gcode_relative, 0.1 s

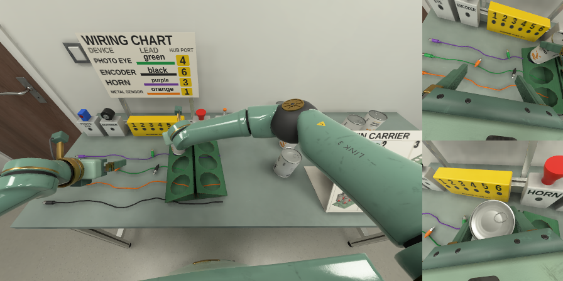R 589 96 975, 70 25 -67, 33 -94 0, 74. L 436 313 1019, 67 -7 -74, -10 -100 0, 106. Base. Camera 121 -7 1447, 66 -6 -75, -10 -100 0

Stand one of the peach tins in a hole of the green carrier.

T1 G91 G1 X0.0 Y-0.9 Z-8.6 A0.0 B0.0 C0.0 S63.3
